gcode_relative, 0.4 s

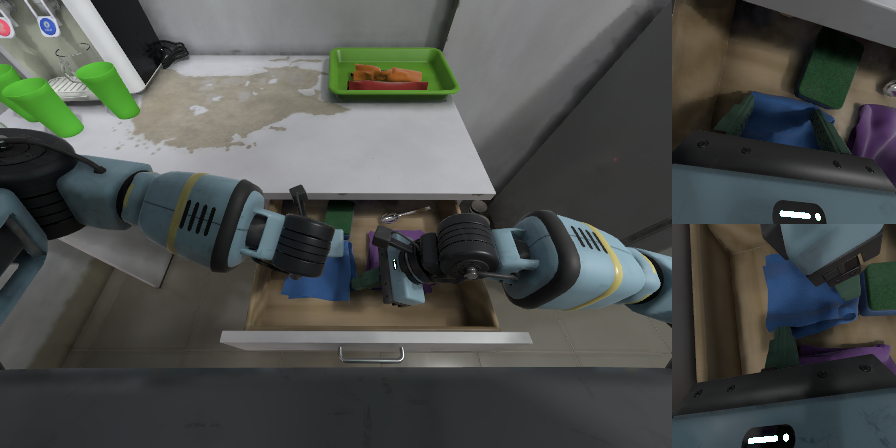R 388 -46 40, 2 64 -77, 100 0 2, 0. L 486 43 29, 50 0 -87, 0 -100 0, 80. Base. Head 0 57. Camera 234 0 495, 54 0 -84, 0 -100 0

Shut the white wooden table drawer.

T1 G91 G1 X8.1 Y-28.8 Z55.6 A-3.5 B3.0 C0.1 S40.0
T2 G91 G1 X-4.8 Y-1.8 Z39.1 A0.2 B1.7 C0.0 S77.2
